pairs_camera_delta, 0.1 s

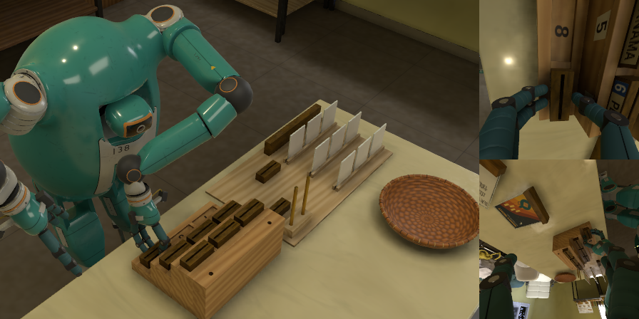R -335 159 1238, 39 57 72, -41 -59 69, 126, tips 0 -75 146, 12 74 147, -12 74 147. L -215 225 1620, 16 86 48, 76 20 -62, 35, tips 0 27 146, 12 -25 147, -12 -25 147. Base. Camera 2025, 5 -77 -64

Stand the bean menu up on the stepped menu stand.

R: position x=+0 y=+0 z=+0 thumb thumb_x=+0 thumb_y=+0 thumb_z=+0 index index_x=+0 index_y=+0 index_z=+0 middle middle_x=+0 middle_y=+0 middle_z=+0 | L: position x=+0 y=+0 z=+0 grip=+1 thumb thumb_x=+0 thumb_y=+0 thumb_z=+0 index index_x=+0 index_y=+0 index_z=+0
